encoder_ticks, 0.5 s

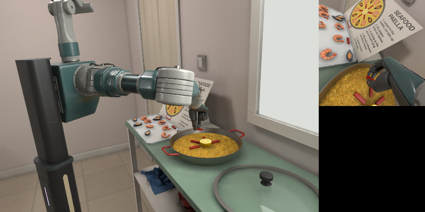R joints 76 98 -92 123 71 -40 20, 419 -348 82, 0 1 -100, 97 23 0, 8, tips 15 35 124, 24 59 125, 6 59 125, -10 42 56, -22 42 51. Torso joints 704. Base. Camera -451 -848 475, 75 61 -27, 61 -79 -7
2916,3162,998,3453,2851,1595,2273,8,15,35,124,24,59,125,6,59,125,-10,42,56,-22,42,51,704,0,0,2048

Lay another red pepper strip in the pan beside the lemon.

2936,3298,943,3392,2931,1648,2180,0,15,43,122,23,54,124,6,54,122,-10,43,55,-22,42,52,705,0,0,2048
